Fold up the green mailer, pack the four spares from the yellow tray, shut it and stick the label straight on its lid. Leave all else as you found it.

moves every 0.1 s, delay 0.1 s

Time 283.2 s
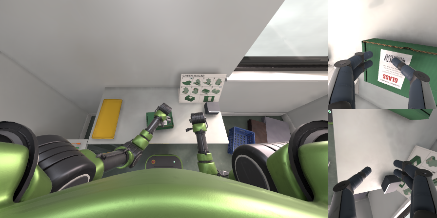C562 R559708322504590544461461583049t500466646i512533647m488533647e556653226 L502722335529596504405530489043t500531646i512471646m488471646e456652262 E500562

L487498497498500525500t500499499
L490498497498500519500
L494499498
hold
hold
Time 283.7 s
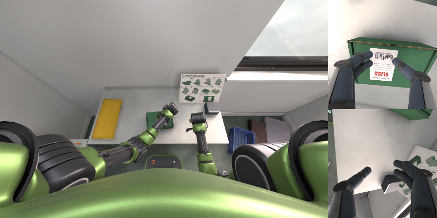C562 R559708322504590544461461583049t500466646i512533647m488533647e556653226 L497721334501600501401501488043t500531645i512471646m488471646e463649268 E500562

hold
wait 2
R499499498 L499499499
R499498498 L499500499
hold
hold
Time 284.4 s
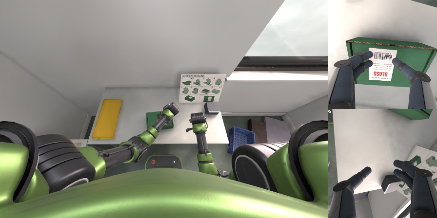C562 R559707322504590544461461583049t500466646i512533647m488533647e556652226 L497721334500600500401500488043t500531645i512471646m488471646e463649268 E500562

hold
L500509498
L500518498
L500523498
L500522499
L500515499500499500500
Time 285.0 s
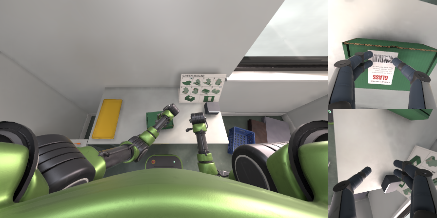C562 R559707322504590544461461583049t500466646i512533647m488533647e556652226 L497725334500600500401500488043t500531645i512471646m488471646e464649269 E500562

L499509499t500499500
L499499499t500499500
L498488501t500496500i500502500m500501501
L497483509t500493499i500505500m500504500
L497482519t500499500i500499500m500499500
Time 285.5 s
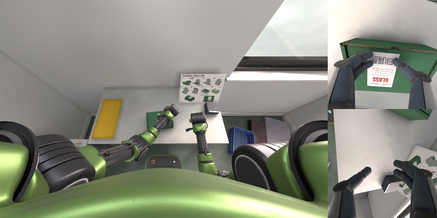C562 R559707322504590544461461583049t500466646i512533647m488533647e556653226 L497726334500600500401500488043t500531645i512471646m488472646e464649270 E500562

L496491525m500498500
L496501526t500503501
L497508520
L498513512
L499516505
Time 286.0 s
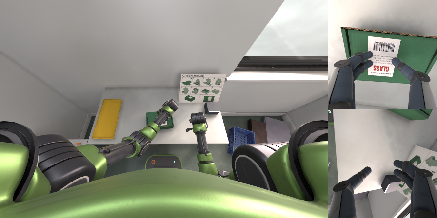C562 R559707322504590544461461583049t500466646i512533647m488533647e556652226 L496723342500600500401500487042t500530645i512471646m488471646e466646276 E500562

L499516501
L499512499
L499509499m500499501
L498499499
L498489502i500500501
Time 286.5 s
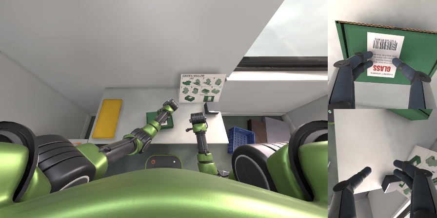C562 R559707323504590544461461583049t500466646i512533647m488533647e556653227 L496727345499600501401499487043t500531645i512471646m488472646e468645279 E500562

L497484510m500498502
L497483519m500499501
L496491524
L496501525m500501499
L497508520
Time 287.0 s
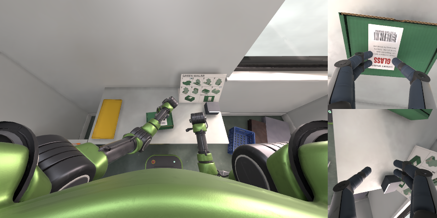C562 R559707322504590544461461583049t500466646i512533647m488533647e556652225 L495722348500600500401500487043t500531646i512471647m488470647e468644280 E500562

L498513513
L499515505
L499515501
L499511499
L499510499i500499500m500499501
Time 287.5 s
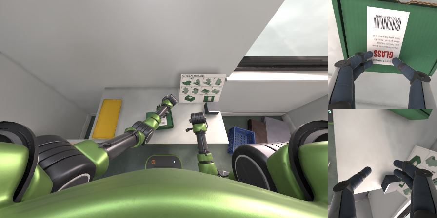C562 R559707322504590544461461583049t500466646i512533647m488533647e556652226 L495726354500600500401500487043t500531645i512471647m488471646e470640287 E500562

L498500499
L497488499
L493472493500500497500m500498501
L487457485500500495500
L476455473501500490500m500500501
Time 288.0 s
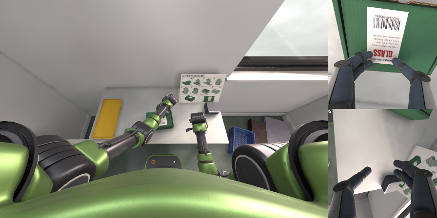C562 R559707322504590544461461583049t500466646i512533647m488533647e556652225 L494724354500600500401500487043t500531646i512471647m488470647e469641285 E500562

L465461464502500486500m500501500
L457469461502500483500m500501500
L453472461502501482500
L452473462502500482500
L452473462502500482500
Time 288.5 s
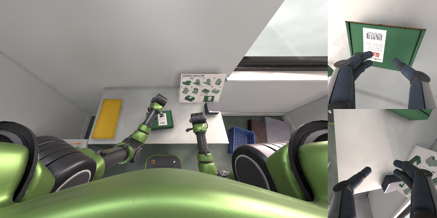C562 R559707322504590544461461583049t500466646i512533647m488533647e556652226 L483709343518598503402518488043t500531646i512470647m488470647e454651265 E500562

L452472461502500482500
L455472462502500483500
L467478471502500488500
hold
R500500499
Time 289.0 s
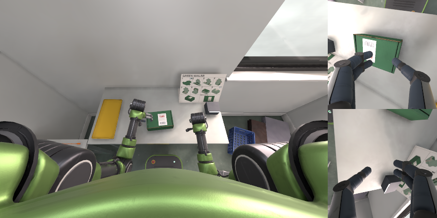C562 R559707322504590544461461583049t500466646i512533647m488533647e556652226 L466699329540592505409540488043t500531646i512470647m488470647e445654244 E500562

hold
hold
hold
hold
hold
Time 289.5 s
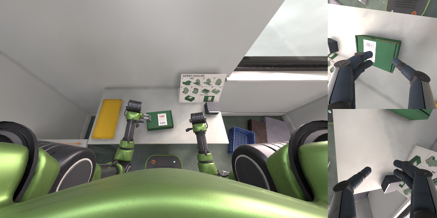C562 R559707322504590544461461583049t500466646i512533647m488533647e556652226 L464698327542591506410542489043t500531646i512470647m488470647e444654242 E500562

hold
hold
hold
hold
hold
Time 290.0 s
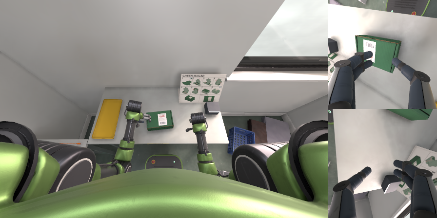C562 R559707322504590544461461583049t500466646i512533647m488533647e556652226 L464698327542591506410542489043t500531646i512470647m488470647e444654242 E500562

hold
hold
hold
hold
hold
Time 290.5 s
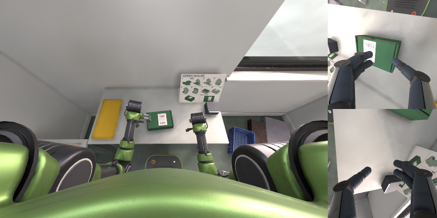C562 R559707322504590544461461583049t500466646i512533647m488533647e556652226 L464698327542591506410542489043t500531646i512470647m488470647e444654242 E500562

done
